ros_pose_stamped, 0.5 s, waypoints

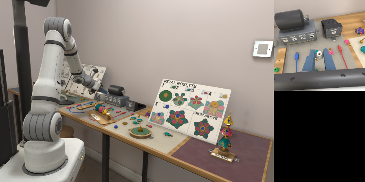R 206 591 154, 59 60 -55, 71 -71 -1, 19. Base. Camera 385 -695 475, 3 97 -23, 100 -2 5
pose: {position: {x: 0.2060, y: 0.5911, z: 0.1535}, orientation: {x: -0.813, y: -0.335, z: -0.440, w: 0.185}}
gripper: {position: 0.0188}
base: {forward: 0.0000, left: 0.0000, turn_left: 0.000}

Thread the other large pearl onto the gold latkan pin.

pose: {position: {x: 0.3053, y: 0.5088, z: 0.1720}, orientation: {x: -0.843, y: -0.251, z: -0.455, w: 0.142}}
gripper: {position: 0.0151}
